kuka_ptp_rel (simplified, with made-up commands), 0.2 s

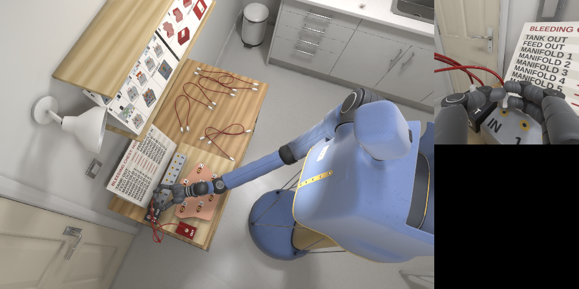R joints 13 0 -47 86 14 -19 96, 820 283 932, 85 49 -21, 51 -86 3, 0, tips 0 -13 159, 15 4 160, -15 12 161. Torso joints 916. Base. Camera 389 439 2438, 14 -35 -93, -93 -37 0

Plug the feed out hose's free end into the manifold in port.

PTP_REL {A1 -0.20, A2 0.07, A3 -0.01, A4 0.02, A5 0.03, A6 0.18, A7 -0.05}
